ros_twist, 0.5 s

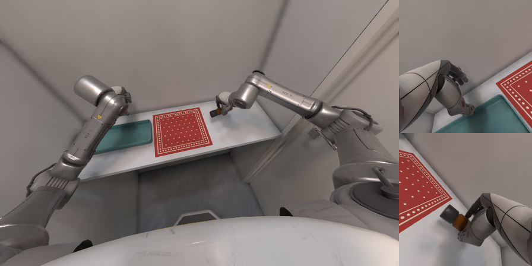R 647 -206 88, 18 -8 -98, 93 34 15, 19, tips 14 25 134, 17 73 135, 7 47 73, -11 44 65. L 669 269 154, 14 2 -99, -98 -10 -14, 61, tips 12 -12 134, 25 -89 136, 7 -90 135, -11 -90 131. Camera 129 -11 599, 59 -8 -80, -14 -99 0

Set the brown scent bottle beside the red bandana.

right_twist: {linear: {x: -0.028, y: 0.215, z: -0.004}, angular: {x: 0.00, y: 0.01, z: -0.24}}
right_gripper: {position: 0.004}
right_thumb: {thumb_x: 0.000, thumb_y: 0.000, thumb_z: 0.000}
right_index: {index_x: 0.000, index_y: 0.000, index_z: 0.000}
right_middle: {middle_x: 0.000, middle_y: 0.002, middle_z: -0.008}
right_ring: {ring_x: 0.000, ring_y: 0.004, ring_z: -0.008}
left_twist: {linear: {x: 0.001, y: 0.000, z: -0.001}, angular: {x: 0.00, y: 0.00, z: 0.00}}
left_gripper: {position: 0.061}
left_thumb: {thumb_x: 0.000, thumb_y: 0.000, thumb_z: 0.000}
left_index: {index_x: 0.000, index_y: 0.000, index_z: 0.000}
left_middle: {middle_x: 0.000, middle_y: 0.000, middle_z: 0.000}
left_ring: {ring_x: 0.000, ring_y: 0.000, ring_z: 0.000}
